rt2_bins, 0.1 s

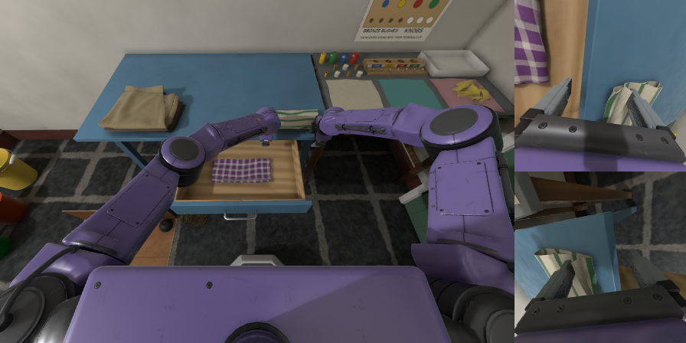R 685 -260 791, 50 0 -87, -87 0 -50, 92. L 686 -36 791, 50 0 -87, 87 0 50, 93. Base. Head 0 60. Camera 117 0 1437, 50 0 -87, 0 -100 0

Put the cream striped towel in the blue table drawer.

0 126 128 129 128 124 128 28 127 128 129 128 124 128 29 128 128 128 128 128
